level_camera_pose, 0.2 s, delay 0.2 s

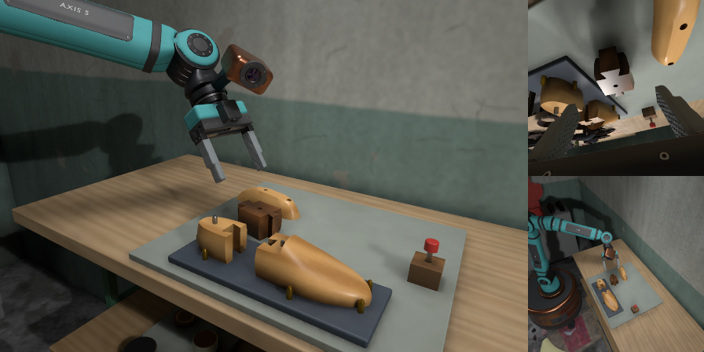R -36 201 607, 43 80 -42, 69 1 72, 88. Base. Camera 1156, 1 33 94, 100 -3 0
R491550402543580458569501572088 B500500500

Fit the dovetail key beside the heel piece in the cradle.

R492552401543580459569500572066
